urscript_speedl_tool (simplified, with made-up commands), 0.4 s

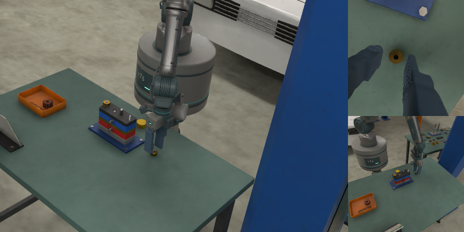R 81 1131 1470, 0 100 0, 63 0 77, 38. Base. Camera 1170, 7 56 83, 99 -12 0

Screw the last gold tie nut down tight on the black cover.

speedl(in_tool([-0.002, -0.008, 0.024, 0.00, 0.00, 0.00]), a=5)
rq_move(147)
set_base([0.000, 0.000, 0.000])
